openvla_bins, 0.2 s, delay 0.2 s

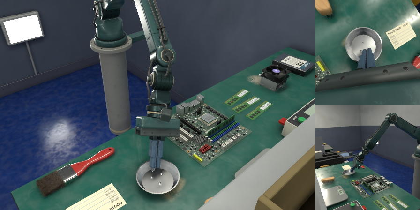R -7 154 735, -8 100 0, -91 -7 -41, 2. Camera 604, 0 -80 -60

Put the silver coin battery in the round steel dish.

128 129 129 128 128 128 74
